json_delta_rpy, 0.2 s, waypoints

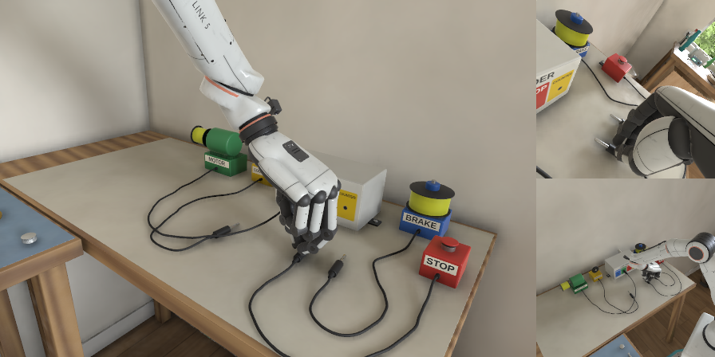R 589 -195 39, 0 0 -100, -23 -97 0, 0, tips 22 59 175, 34 75 178, 9 74 177, -14 57 91, -30 55 83. Base. Camera 28 -303 384, 88 27 -38, 31 -95 3

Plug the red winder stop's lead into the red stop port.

{"arm": {"position": {"x": 0.0, "y": 0.3, "z": 0.1}, "grip": 0.03, "thumb": {"thumb_x": 0.0, "thumb_y": -8.0, "thumb_z": 1.0}, "index": {"index_x": 0.0, "index_y": 6.0, "index_z": 0.0}, "middle": {"middle_x": 0.0, "middle_y": 7.0, "middle_z": 1.0}, "ring": {"ring_x": 0.0, "ring_y": 0.3, "ring_z": 2.3}, "little": {"little_x": -0.1, "little_y": -0.1, "little_z": 2.2}}, "base": {"forward": -0.1, "left": 0.1, "turn_left": 0.0}}
